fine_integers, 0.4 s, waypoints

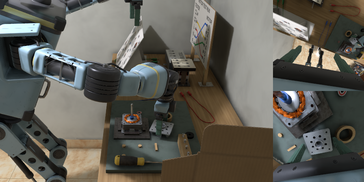R 534 -321 50, 0 0 -100, 49 87 0, 92. L 482 46 375, 0 0 -100, 0 -100 0, 110. Base. Camera 232 -1248 734, 18 86 -48, 98 -19 3
53381,-32104,4971,7913,30399,62,9232,48185,4611,37527,31406,5,26,11000,0,0,0

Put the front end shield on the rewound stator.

53327,-32070,3595,7912,30388,75,9232,48216,4617,37576,31414,11,-6,11000,3,-1,0
